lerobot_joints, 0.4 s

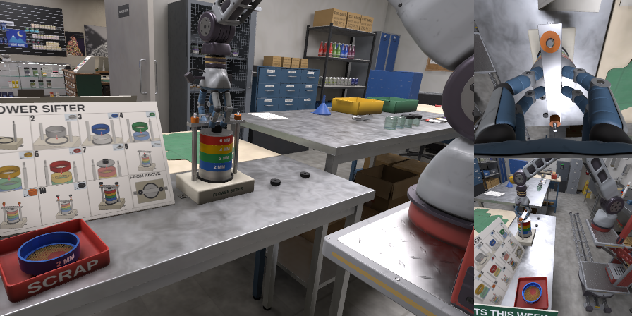R joints -7 40 86 0 53 8, 870 77 219, 0 0 -100, 100 -2 0, 26, tips 18 -21 146, 18 21 146, -18 22 146, -18 -21 146. Torso joints 482. Base. Camera 115 541 382, 77 -57 -29, -58 -81 6
{"j1.pos": -7.1, "j2.pos": 40.0, "j3.pos": 86.5, "j4.pos": -0.4, "j5.pos": 53.5, "j6.pos": 8.4, "grip.pos": 21, "thumb_x.pos": 18.5, "thumb_y.pos": -21.5, "thumb_z.pos": 145.7, "index_x.pos": 18.4, "index_y.pos": 20.9, "index_z.pos": 146.1, "middle_x.pos": -18.4, "middle_y.pos": 21.7, "middle_z.pos": 145.5, "ring_x.pos": -18.4, "ring_y.pos": -20.8, "ring_z.pos": 145.7, "t1.pos": 481.8, "forward.pos": 0.0, "left.pos": 0.0, "turn_left.pos": 0.0}

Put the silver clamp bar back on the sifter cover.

{"j1.pos": -7.1, "j2.pos": 38.9, "j3.pos": 85.8, "j4.pos": -0.3, "j5.pos": 55.2, "j6.pos": 8.4, "grip.pos": 42, "thumb_x.pos": 18.5, "thumb_y.pos": -36.0, "thumb_z.pos": 146.7, "index_x.pos": 18.4, "index_y.pos": 36.2, "index_z.pos": 146.2, "middle_x.pos": -18.4, "middle_y.pos": 36.9, "middle_z.pos": 146.6, "ring_x.pos": -18.4, "ring_y.pos": -35.1, "ring_z.pos": 146.8, "t1.pos": 481.8, "forward.pos": 0.0, "left.pos": -0.2, "turn_left.pos": 0.0}
